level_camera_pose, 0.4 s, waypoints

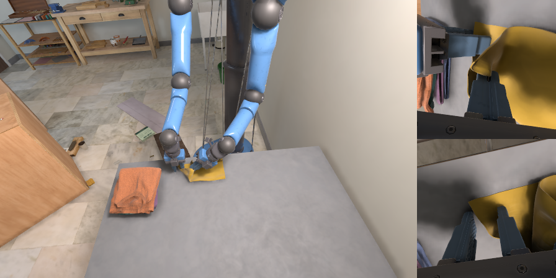R -204 830 567, 3 100 -3, 100 -3 5, 31. L -126 793 541, -74 67 -5, 67 74 3, 3. Base. Camera 1643, -5 73 68, 100 6 0
R449707392503600497600497505031 L469698385426567495567574503003 B500500500

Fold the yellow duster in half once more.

R450708392503600497600497505017 L469698385426567495567574503005
